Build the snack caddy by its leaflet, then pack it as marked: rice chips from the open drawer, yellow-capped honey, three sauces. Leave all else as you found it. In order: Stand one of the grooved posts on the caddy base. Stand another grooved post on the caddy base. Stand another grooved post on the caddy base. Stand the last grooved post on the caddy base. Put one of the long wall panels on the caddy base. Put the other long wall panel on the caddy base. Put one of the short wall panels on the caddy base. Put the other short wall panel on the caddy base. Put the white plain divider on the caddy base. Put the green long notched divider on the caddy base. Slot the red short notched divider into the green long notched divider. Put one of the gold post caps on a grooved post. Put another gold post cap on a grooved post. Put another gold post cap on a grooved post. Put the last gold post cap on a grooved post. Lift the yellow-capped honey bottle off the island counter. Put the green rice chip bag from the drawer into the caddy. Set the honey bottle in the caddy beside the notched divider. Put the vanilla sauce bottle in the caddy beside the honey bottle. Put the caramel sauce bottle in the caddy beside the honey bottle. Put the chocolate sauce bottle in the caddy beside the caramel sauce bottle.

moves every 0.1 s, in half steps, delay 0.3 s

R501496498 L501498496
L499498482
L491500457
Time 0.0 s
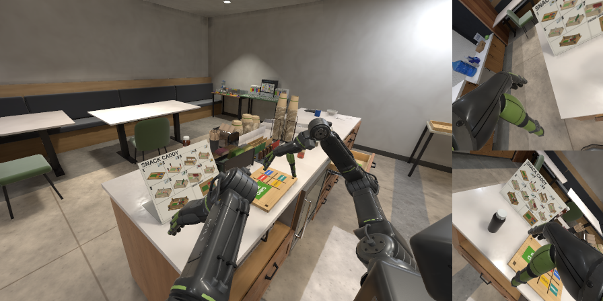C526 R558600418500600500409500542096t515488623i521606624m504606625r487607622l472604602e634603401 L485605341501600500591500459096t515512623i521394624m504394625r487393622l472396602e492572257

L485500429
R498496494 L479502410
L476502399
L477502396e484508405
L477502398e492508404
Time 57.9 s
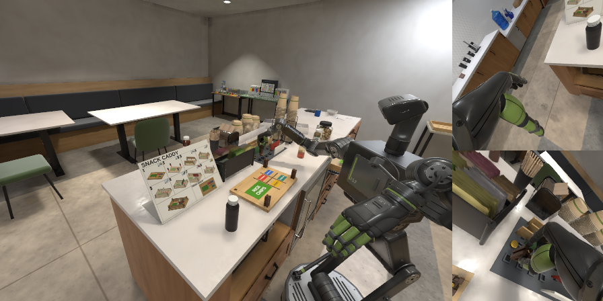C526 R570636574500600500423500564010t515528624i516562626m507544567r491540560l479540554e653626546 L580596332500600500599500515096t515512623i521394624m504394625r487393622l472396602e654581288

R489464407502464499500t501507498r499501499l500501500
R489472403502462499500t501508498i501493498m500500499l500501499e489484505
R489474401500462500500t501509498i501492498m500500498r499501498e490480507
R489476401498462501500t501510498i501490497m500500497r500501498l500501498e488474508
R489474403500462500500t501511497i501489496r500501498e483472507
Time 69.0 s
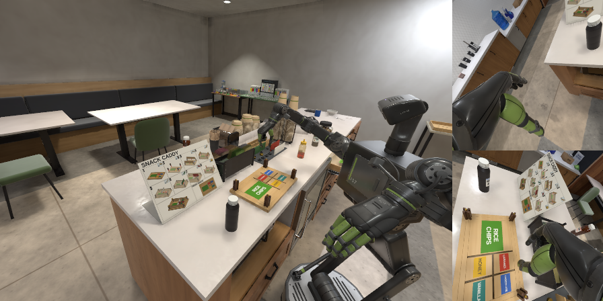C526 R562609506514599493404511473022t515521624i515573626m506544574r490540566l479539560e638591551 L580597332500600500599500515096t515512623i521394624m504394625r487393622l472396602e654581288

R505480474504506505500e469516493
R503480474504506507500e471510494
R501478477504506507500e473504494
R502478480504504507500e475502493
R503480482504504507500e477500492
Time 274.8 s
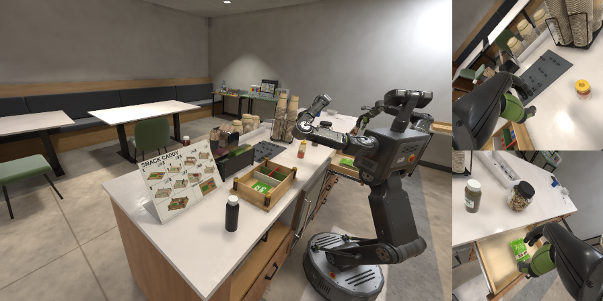C526 R772609617500600500506500600042t515519624i524575625m507576625r490540566l478539560e844580574 L636598571500600501567500425023t515472624i524434625m506434625r490460566l479460560e606581500

L553550565500492500500m500490500
L553552565502492499500
L550554562502492499500
L544552556502492499500
L530548537500494500500
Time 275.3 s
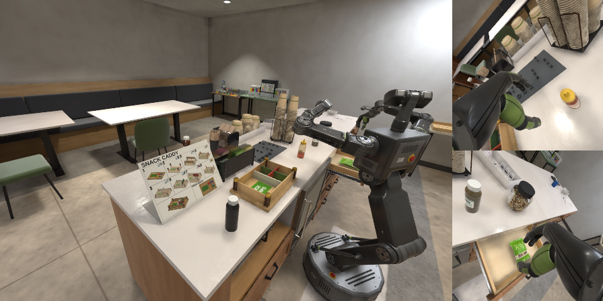C526 R772610617500600500506500600042t515519624i524575625m507576625r490540566l478539560e844580574 L649611588500600500572500431075t515498624i524409625m506409625r490460566l479460560e613580519

L513540517
L503528503
L499518496502500499500
L499508496
hold
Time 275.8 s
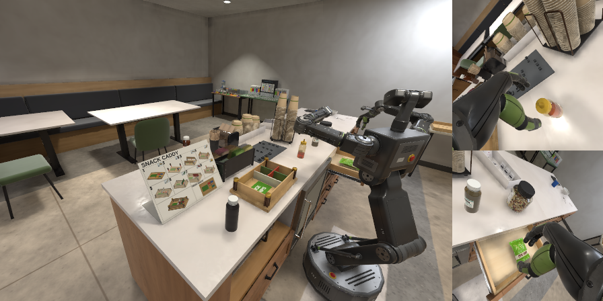C526 R772610618499600500506500600042t515519624i524575625m507576625r490540566l478539560e844580574 L656623597500600499575500434075t515498624i524408625m506408625r490460566l479460560e618584530

hold
hold
hold
L498516494e497502497
L496536495
L496548495
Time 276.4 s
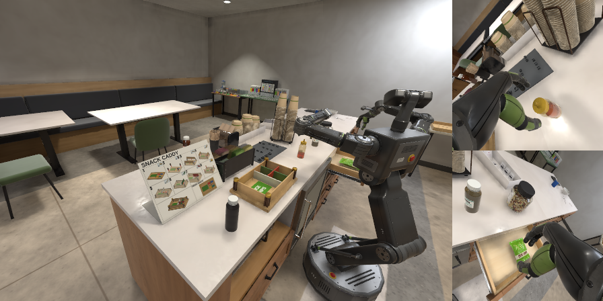C526 R772609617499600500506500600042t515519624i524575625m507576625r490540566l478539560e844580574 L656625597500600500575500434075t515498624i524408625m506408625r490460566l479460560e618585530

L496550495
L496548495
L499546496
L499542498
L499534498
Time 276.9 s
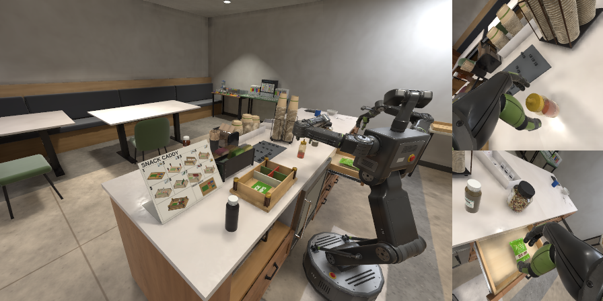C526 R772610617500600500506500600042t515519624i524575625m507576625r490540566l478539560e844580574 L655638597500600500575500434075t515498624i524408625m506408625r490460566l479460560e617591529

L499522498
L501512498
L501506496
L499500496
Le500494500
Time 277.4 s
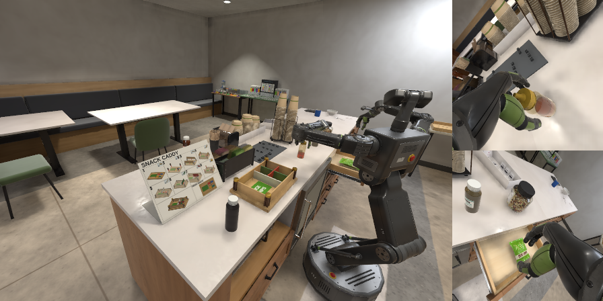C526 R772609617500600500506500600042t515519624i524575625m507576625r490540566l478539560e844580574 L655646597500600500575500434075t515498624i524408625m506408625r490460566l479460560e617595529

hold
L499498498
hold
hold
hold
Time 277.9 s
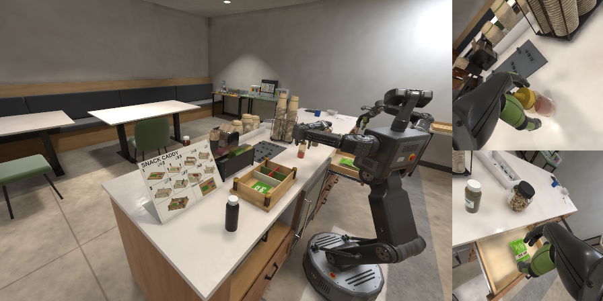C526 R772609617499600500506500600042t515519624i524575625m507576625r490540566l478539560e844580574 L655646597500600500575500434075t515498624i524408625m506408625r490460566l479460560e617594529

L500498500
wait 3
Rt500498500i500503500
Rt499486501i500517499m500509500r500499505l501500501
Rt497467497i499534494m499524498r498509529l501500515
Rt498455488i498544486m498542490r495543548l497521540
Rt499462485i497538483m497545483r494575538l490561540
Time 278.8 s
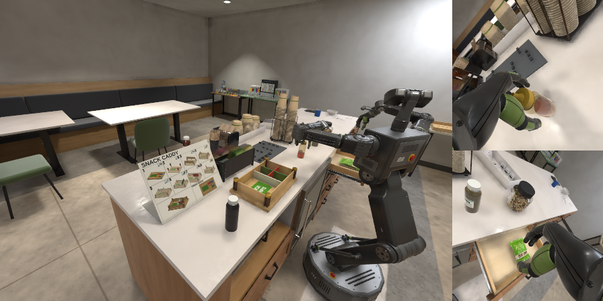C526 R772609617500600500506500600044t515518624i524577625m507576625r490540566l478539560e844580574 L655646597500600500575500434075t515498624i524408625m506408625r490460566l479460560e617595530

Rt501475484r496575514l489584509
Rt502488490m499515491r501549494l491565487
Ri500503498r503523490l499528483
Rt501498498r503512493l502508491
R508504506500504500500l502504495 Lt500494500i500507500m500505500
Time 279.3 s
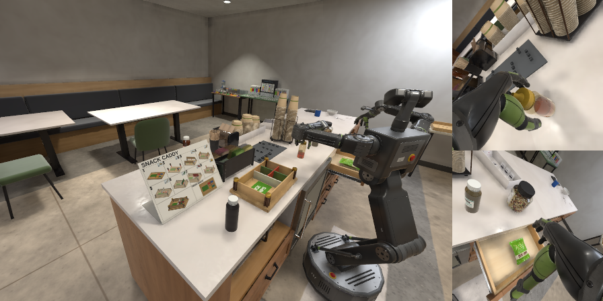C526 R772609617499600500506500600096t514467610i521628608m504628610r484614613l469608599e844580574 L655646597500600500575500434075t515498624i524408625m506408625r490460566l479460560e617595530

R521518521500510500500
R536532537500518500500 Lt500494500i500507500m500505500
R549544552500524500500 Lt500495500i500506500m500505500
R555550558500528500500 Lt500495500i500506501m500505500
R556552560502530499500 Lt500495500i500506501m500505500
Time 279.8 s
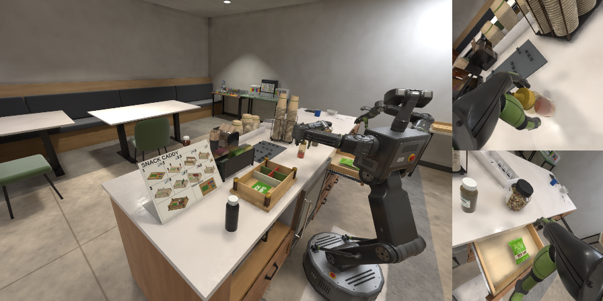C526 R777614622500600500513500599096t515463606i521630607m504630608r488631604l469625584e845582573 L655646597500600500575500434064t515493624i524415625m506413625r490460566l479460560e617595530

R558552562502530499500 Lt500496500i500505500m500505500
R558552562502528499500 L499496496t500496500i500505500m500505500
R556550562502528499500 Lt500496500i500501500m500505500
R556550560502530499500 Lt500501500m500505500
R556550560502530499500 Lm500505500
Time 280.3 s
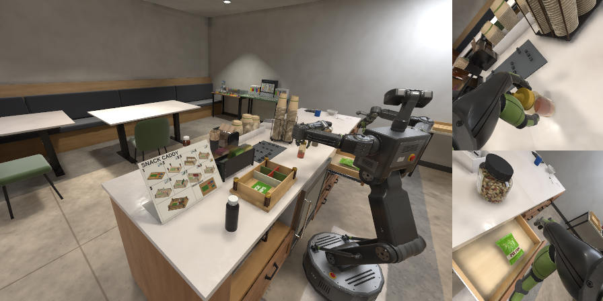C526 R791627638500600500537501593096t515463606i521630607m504630608r488631604l469625584e846588572 L655646597500600500575500434052t515488624i524422626m506420625r490460566l479460560e617594529

R556550562500530500500 Lt500494499i499504499m500502499
R551554558500526500500e476504524 Lt501481498i499509499m500506498r500500498l500500498
R544560547502522499500 L499494496t502471495i498513498m500510497r500500497
R531562532504516499500 L498476494t502470493i499515497m499513496l501500497
R513564517502510499500 L498452492500502500500t502470493i498517497m499515496r500500497e499474496
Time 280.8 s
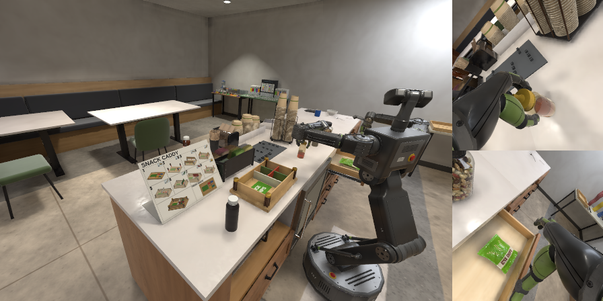C526 R808644657499600499562501578096t515463606i521630607m504630608r488631604l469625584e842591577 L656646597500600500575500434048t515487624i524423625m506424625r490460565l479460559e617595529

R504560505 L496430487500508500500r500500497l501499498e493460485
R499550498 L494408475500514500500l501500498
R499536496 L494398466500520500500r500500497l500500498
R499522496 L490398461500524500500
R497510497 L490400461500524500500r500499497l500500498
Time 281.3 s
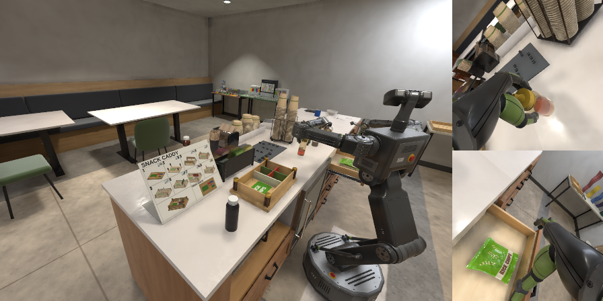C526 R813661662500600499569501573096t515463606i521630607m504630608r488631604l469625584e839596581 L655631594500600500571500430046t515485625i524424626m506425625r490460561l479460556e615587526

R498502499 L490398461500524500500
L493398462500524500500r500499498l500499498e493462462
L493398462500524500500e496462466
L493400462500522500500e498468471
L493402462498522501500t501470493r499499499l500499499e501468477
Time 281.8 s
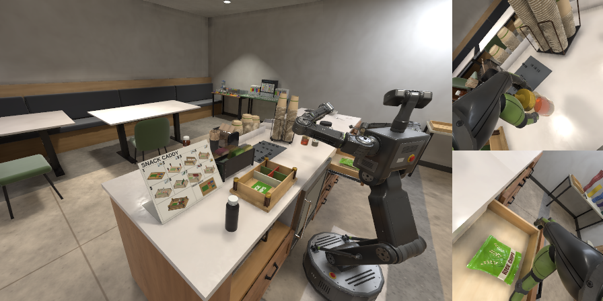C526 R813665662500600500569500573096t515463606i521630607m504630608r488631604l469625584e838597581 L653604584500600501554500416046t515485625i524424626m505425625r490459558l479460553e611578514

L492414467498520501500
L494434475500516500500
L497456482500510500500
L497472489500506500500
L498484492
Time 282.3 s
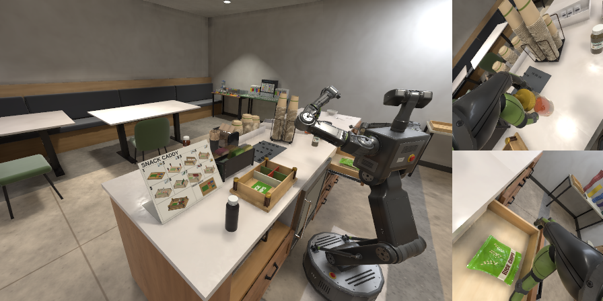C526 R813665662500600500568500573096t515463606i521630607m504630608r488631604l469625584e838597581 L652580576500600500536500407046t515485625i524424626m505425625r490458556l478458551e612570508

hold
hold
hold
hold
hold
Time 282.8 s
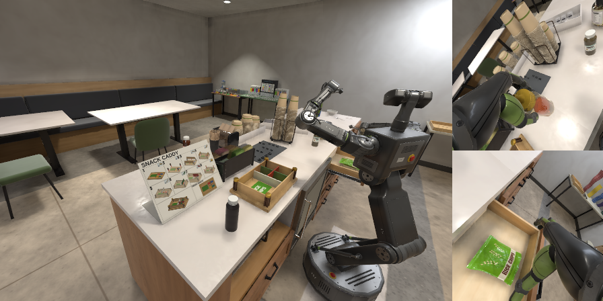C526 R813665662500600500568500573096t515463606i521630607m504630608r488631604l469625584e838597581 L651577574500600500533500406046t514485625i524424626m505425625r490458556l478458551e612569508

R501496496
hold
hold
hold
R501522502502498499500
R502548506
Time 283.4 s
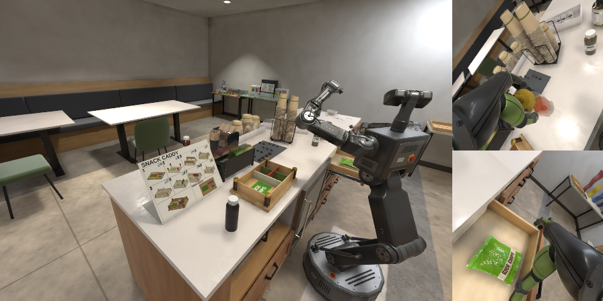C526 R813665662500600500568500573096t515463606i521630607m504630608r488631604l469625584e838597581 L651577574500600500534500406046t514485625i524424626m505425625r490458556l478458551e612569508

R504566505500498500500
R503570503500498500500
R500574500
R499572498e479526513
R499570498e474526516
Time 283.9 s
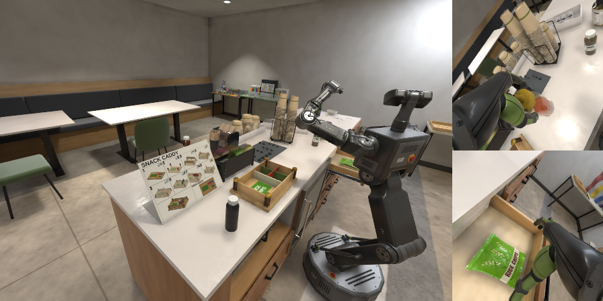C526 R814680663500600500567500574096t515463606i521630607m504630608r488631604l469625584e836602583 L651577575500600500534500406046t514485625i524424626m505425625r490458556l478458551e612569508

R499568498 L499496496
R499564498502500499500
R499560498
R499558498
R499556498
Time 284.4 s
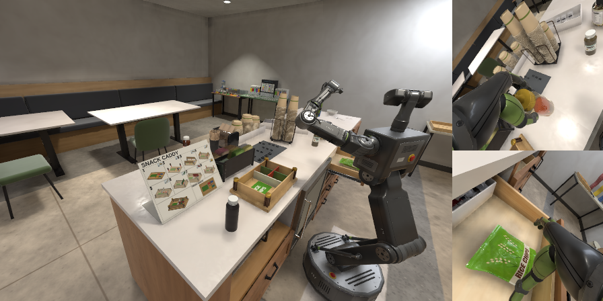C526 R813700663500600500567500574096t515463606i521630607m504630608r488631604l469625584e830610586 L651577574500600500534500406046t514485625i524424626m505425625r490458556l478458551e612569508

R499550498
R499542498
R499530498
R499516498
R499506498
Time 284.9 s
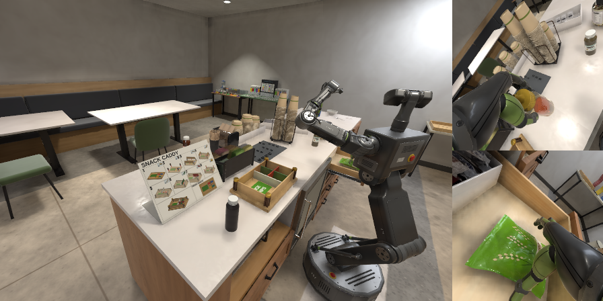C526 R813713663500600500567500574096t515463606i521630607m504630608r488631604l469625584e823619588 L651577574500600500534500406046t514485625i524424626m505425625r490458556l478458551e612569508

Re494496506
hold
hold
Rt500504504i500493506m500494505r500494505l502495506
Rt500512510i500487511m500488510r500488510l502490511
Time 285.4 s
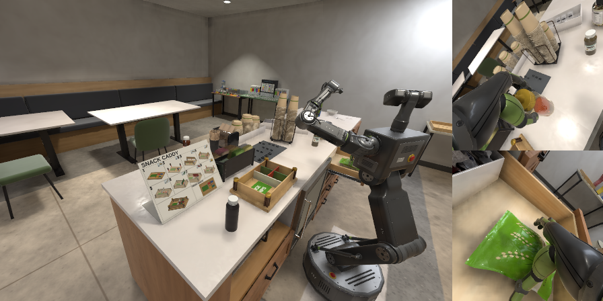C526 R813716663500600500567500574096t515463606i521630607m504630608r488631604l469625584e821620588 L651577574500600500534500406046t514485625i524424626m505425625r490458556l478458551e612569508

Rt500512509i500487510m500488510r500488510l502490511
Rt500510507i500486509m500488509r500488509l501489510
Rt500506503i500485508m500487507r500488508l501488509
Rt500504502i500488507m500487506r500487507l500489508
Rt500504502i500488505m500487504r500487504l500489507
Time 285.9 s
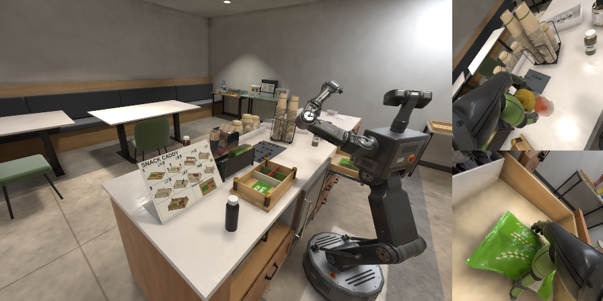C526 R813716663500600500567500574096t515476616i521614619m504616620r488617616l472612597e821620588 L651577574500600500533500406046t514485625i524424626m505425625r490458556l478458551e612569508

Rt500505503i500489502m500489502r500487502l500491505
Rt500507504i500491501m500488500r500487500l501492504
Rt500508504i500487500m500488500r500488500l501491504
Rt500512504i500489500m500488500r500489500l501492503
Rt500513503i500494500m500494500r500494500l500496502
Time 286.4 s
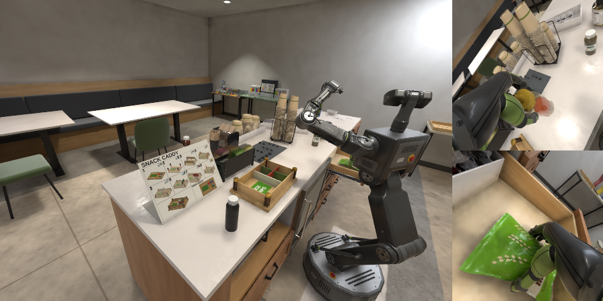C526 R813716663500600500567500574096t515483621i521597625m504597625r488597621l472596606e821620588 L651577574500600500534500406046t514485625i524424626m505425625r490458556l478458551e612569508

Rt500511502i500496500m500496500r500496500l500498501
Rt500514501m500498500
Rt500511502i500494500m500497500r500493500l500494500
Rt500526502i500485500m500493500l500494500
Rt502540498i500477499m500488499r500492500l500494500 Lt502469492m501513496r500499499
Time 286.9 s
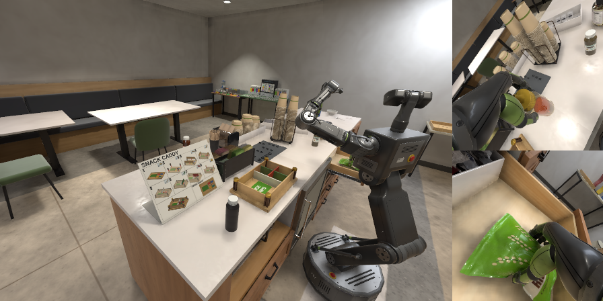C526 R813716663500600500567500574080t515495624i521590625m504589625r488589621l473590609e821620588 L651577574500600500534500406046t514485625i524424626m505425625r490458556l478458551e612569508

Rt502542495i500478498m500488498
Rt502531493i500483497m500489498r499493500l500495500
Rt501522492i500481496m500484498r499483500l500485500
R501496498t500509497i500486498m500487500r500482500l500484500
R501476498t499501499i500491499m500491500r500485500l500487500
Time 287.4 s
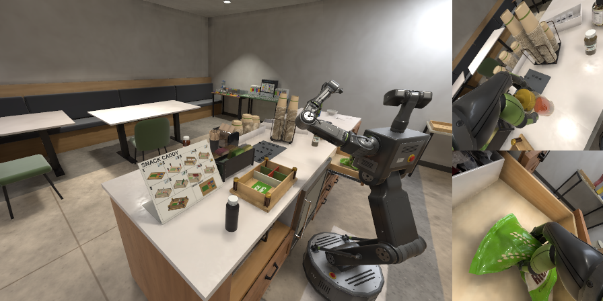C526 R813716663500600500567500574031t517528624i521572624m504576624r488581621l472581609e821620588 L651577574500600500534500406046t514485624i524424626m507425625r490457556l478458551e612569508

R499452498t499499500i500494500r500490500l501491500
R499432498t498501500i500495500m500497500r500493499l501494500
R499418498t498503500i500496500
R499410496t498503500i500497500
R499406496r500496500l500498500e530456489
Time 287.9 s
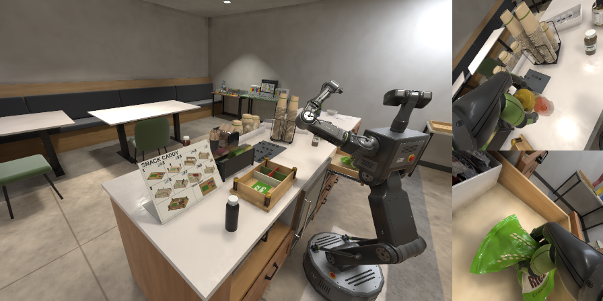C526 R813707663500600500567500574032t517519624i521567625m504566625r487565622l472565609e826615587 L651577575500600500534500406046t514485624i524424626m507425625r490457556l478458551e612569508

R499402498m500499500e524450491
R499396498t499505499
R499394498
R499398496
R499412496t499506500
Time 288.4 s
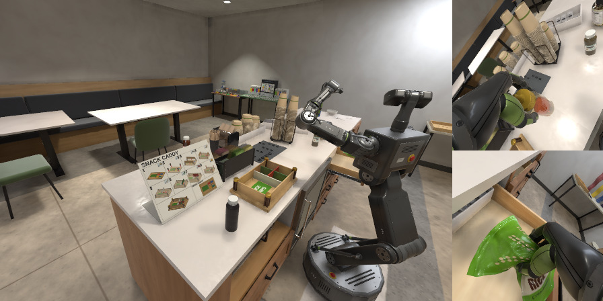C526 R813679663500600501567499574037t516515625i521567626m504566625r487563623l472563610e835603584 L651577574500600500534500406046t514485624i524424626m507425625r490457556l478458551e612569508

R498426494498498501500
R488422487498494501500 Lt503470492i498516496
R473414475500486500500
R454420460500476500500e518476482
R441434445500470500500i500498499e519478480
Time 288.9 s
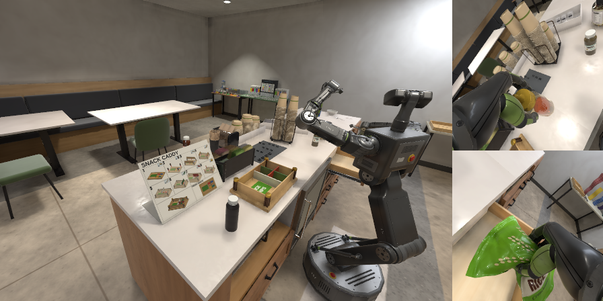C526 R812656661500600500565500576038t516513625i521567626m504566625r487562623l472563610e840596580 L651577575500600500534500406046t514485624i524424626m507425625r490457556l478458551e612569508

R433444439500466500500e516486483
R431448437498464501500e512490486
R433448439498464501500i500497500e507484489
R433448439500464500500
R433448437500464500500
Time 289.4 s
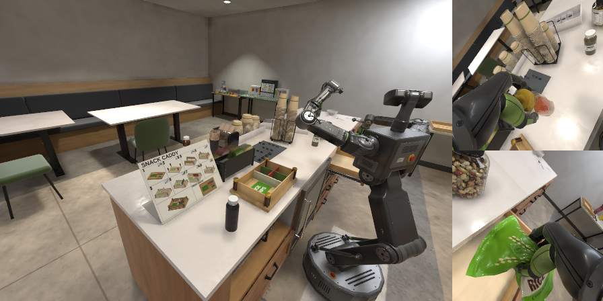C526 R797641648500600501542500591038t516513625i521567625m504566625r487562623l472563610e845591574 L651576574500600500533500406046t515485624i524425625m507425625r490457556l478458551e612569508

R431448437498464501500
R431448439498464501500
R431446439498464501500
R433446439498466501500
R433446439500466500500
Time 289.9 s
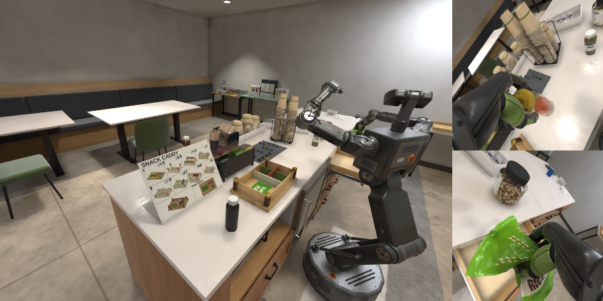C526 R779627632500600501509499600038t516513625i521567626m504566625r487562623l472563610e846587573 L651577574500600500534500406046t515485624i524425625m507425625r490457556l478458551e612569508

R436448440500466500500e479472515
R439452443498468501500e479466513
R451462454498474501500 Lt504469493m499513497
R465472467500480500500
R479480479500488500500
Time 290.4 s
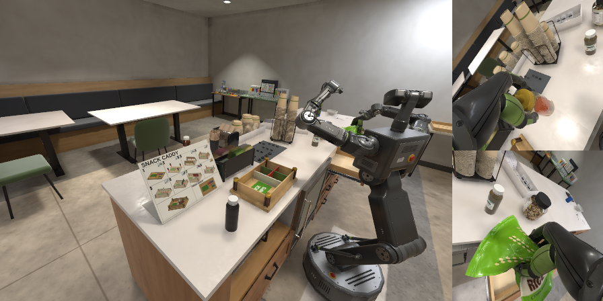C526 R761613616500600500477500597038t516513625i521567626m504566625r487562623l472563610e841580576 L651577574500600500534500406046t515485624i524425625m507425625r490457556l478458551e612569508

R488488487500494500500
hold
R499496496
hold
hold
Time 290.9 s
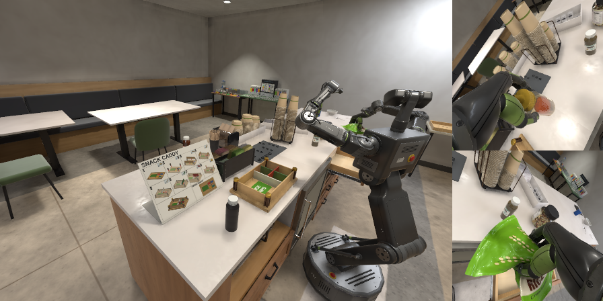C526 R755609611501600500467500594038t516513625i521567626m504566625r487562623l472562610e838577578 L651577574500600500534500406045t516485624i524424625m506425626r490457556l478458551e612569508

hold
hold
R501498498500498500500 Lt501469492
hold
hold
hold
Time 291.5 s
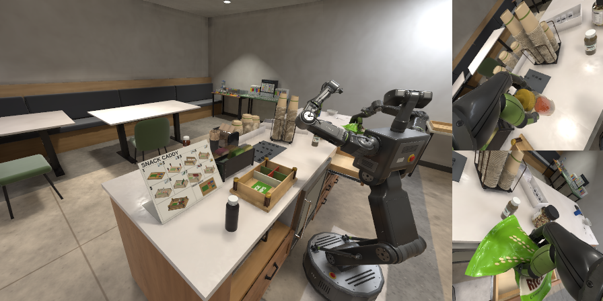C526 R755609611500600500467500594038t516513625i521567626m504566625r487562623l472562610e838577578 L651577574500600500534500406046t516485624i524424625m506425626r490457556l478458551e612569508

hold
hold
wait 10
B499502504
B495506516
B491512532
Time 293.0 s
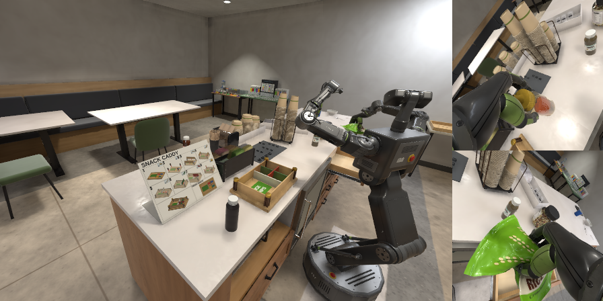C526 R755609611500600500466500594038t516513625i521567626m504566625r487562623l472562610e838577578 L651577574500600500534500406045t515485624i524424625m506425626r490457556l478458551e612569508

B487517546
R493492490 B484521557
B481524565
B480525570
B480525571
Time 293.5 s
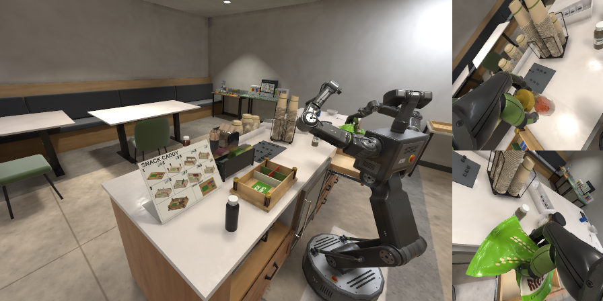C526 R735609605500600500454500589038t516513625i521567626m504566625r487562623l472562610e821577583 L637577555500600500546500411045t515485624i524424625m506425626r490457556l478458551e606569483

B480524568
B482522562
B485519553
B489515541
B493510527
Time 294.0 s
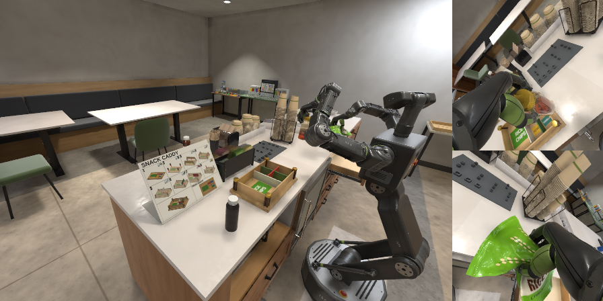C526 R701609587500600500435500576038t516513625i521567626m504566625r487562623l472562610e788577586 L617577515500600500565500424045t515485624i524424625m506425626r490457556l478458551e605569435

B497504512
B501502508
B504505517
B507511532
R493496492500500500500 B510516545
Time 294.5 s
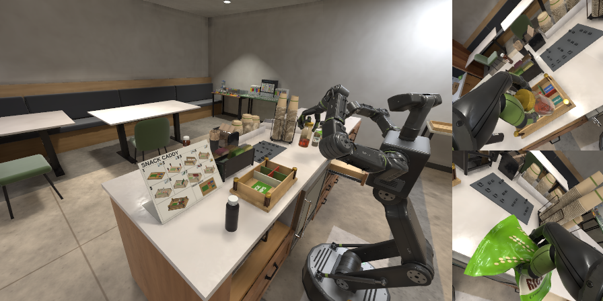C526 R686609576500600501426500568038t516513625i521567626m504566625r487562623l472562610e775578586 L612577495500600500574500432045t515485624i524424625m506425626r490457556l478458551e608569418

B513519555
R495496491 B515522564
B515524570
B515525573
B516525573
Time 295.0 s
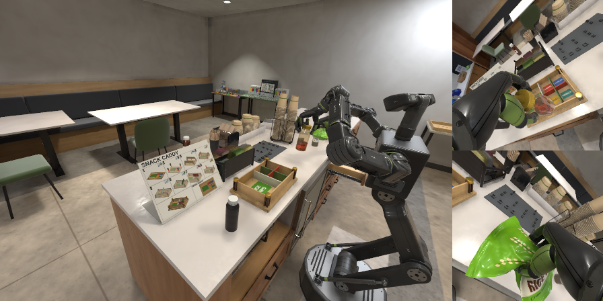C526 R661609566500600500417500556038t516513625i521567626m504566625r487562623l472562610e742577590 L599577475500600500583500445045t515485624i524424625m506425626r490457556l478458551e608569395

B515524570
B514522564
B513520556
B511516546
B507511534
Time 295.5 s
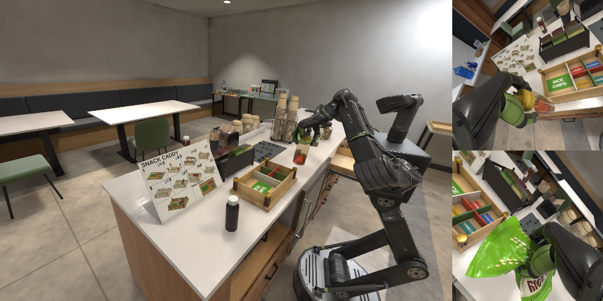C526 R621609540500600500405500531038t516513625i521567626m504566625r487562623l472562610e694578585 L586577436500600500595500469045t515485624i524424625m506425626r490457556l478458551e616569361

B504506520
hold
hold
hold
hold
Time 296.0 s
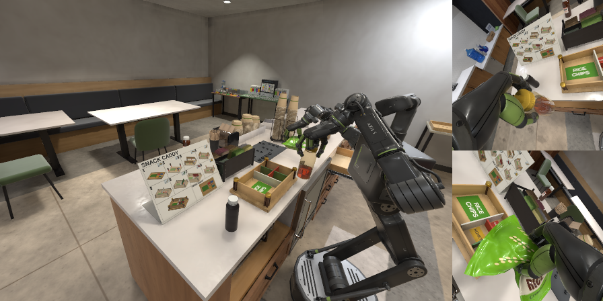C526 R604609523500600500402500518038t516513625i521567626m504566625r487562623l472562610e675578579 L584577415500600500598500482045t515485624i524424625m506425626r490457556l478458551e622569348

hold
hold
hold
hold
hold
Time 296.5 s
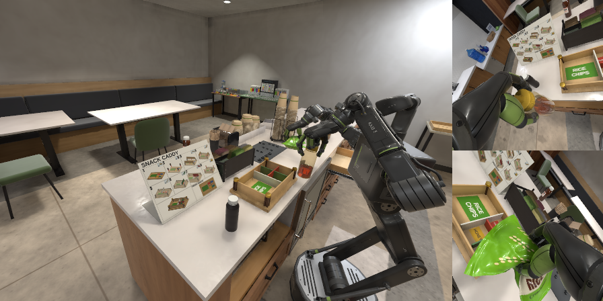C526 R604609524500600500402500519038t516513625i521567626m504566625r487562623l472562610e675578579 L584577416500600500598500482045t515485624i524424625m506425626r490457556l478458551e622569348

hold
hold
hold
hold
hold
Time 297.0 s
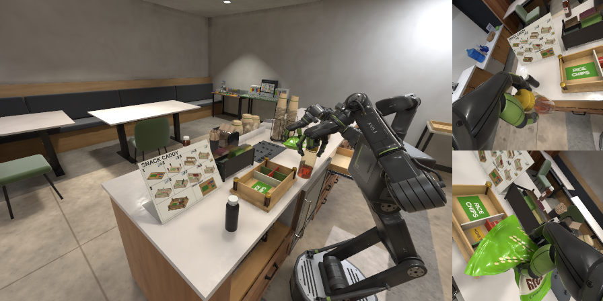C526 R605609524500600500402500519038t516513625i521567626m504566625r487562623l472562610e675578579 L584577416500600500598500482045t515485624i524424625m506425626r490457556l478458551e622569348

hold
hold
hold
hold
Lt501470493m501514496
hold
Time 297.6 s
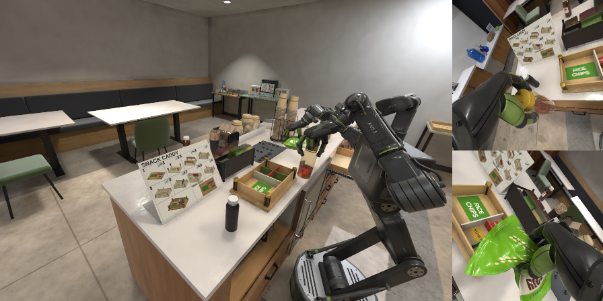C526 R604609524500600500402500519038t516513625i521567626m504566625r487562623l472562610e675578579 L584577416500600500598500482045t515485624i524424625m506425626r490457556l478458551e622569348

hold
R487504483500490500500
R467512466500480500500
R450520452500472500500
R441524445500466500500 Lt503469492i498515497
